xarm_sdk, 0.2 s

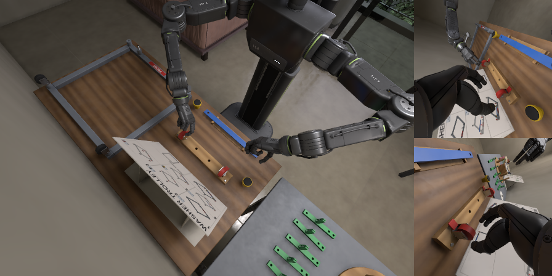R 591 -42 905, 42 0 -91, 1 100 0, 43, tips 13 12 104, 20 67 105, 5 67 105, -8 33 55, -18 33 50. L 515 256 999, 44 -1 -90, -4 100 -3, 43, tips 13 -12 104, 20 -67 105, 5 -67 105, -8 -34 55, -18 -33 51. Base. Camera 876 282 1671, -38 -26 -89, -69 72 8
right.set_servo_cartesian([591.0, -42.2, 905.1, -180.0, 24.9, 179.5])
right.set_gripper_position(450)
right.move_thumb(12.5, 11.7, 104.3)
right.move_index(19.9, 67.1, 105.1)
right.move_middle(5.3, 66.9, 105.0)
right.move_ring(-8.0, 33.4, 55.0)
right.move_little(-18.1, 32.5, 50.0)
left.set_servo_cartesian([515.4, 256.3, 999.1, -178.3, 25.9, -177.2])
left.set_gripper_position(451)
left.move_thumb(12.7, -11.7, 104.2)
left.move_index(19.8, -66.8, 105.3)
left.move_middle(5.2, -67.4, 104.8)
left.move_ring(-8.4, -33.6, 55.3)
left.move_little(-18.1, -32.7, 50.6)
base.move(0.0, 0.0, 0.0)

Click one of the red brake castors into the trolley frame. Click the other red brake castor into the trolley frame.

right.set_servo_cartesian([590.4, -42.3, 904.5, -179.9, 25.0, 179.5])
right.set_gripper_position(452)
right.move_thumb(11.9, 11.8, 104.5)
right.move_index(19.9, 67.5, 105.1)
right.move_middle(5.5, 66.1, 104.9)
right.move_little(-17.2, 32.7, 49.7)
left.set_servo_cartesian([570.3, 214.3, 964.1, -179.5, 25.3, -179.5])
left.set_gripper_position(454)
left.move_thumb(12.8, -11.5, 104.2)
left.move_index(19.8, -67.0, 105.3)
left.move_middle(5.2, -67.5, 104.8)
left.move_ring(-8.5, -33.6, 55.1)
left.move_little(-17.9, -32.7, 50.7)
base.move(-0.3, 0.2, 0.0)
